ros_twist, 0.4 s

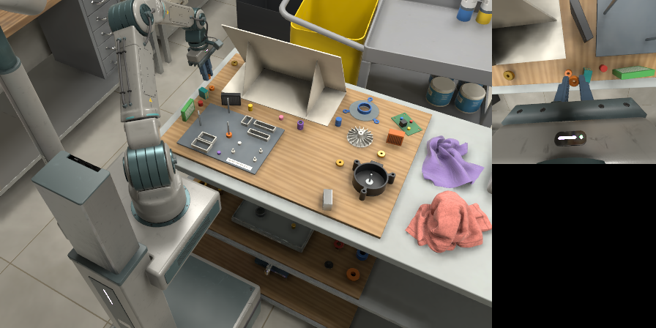R 609 188 93, 1 -15 -99, -100 -2 0, 19. Base. Camera -474 -606 1180, 55 33 -77, 48 -88 -3

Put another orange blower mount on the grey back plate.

twist: {linear: {x: -0.106, y: -0.168, z: 0.075}, angular: {x: 0.00, y: 0.00, z: 0.00}}
gripper: {position: 0.009}
cmd_vel: {linear: {x: 0.000, y: 0.000}, angular: {z: 0.000}}
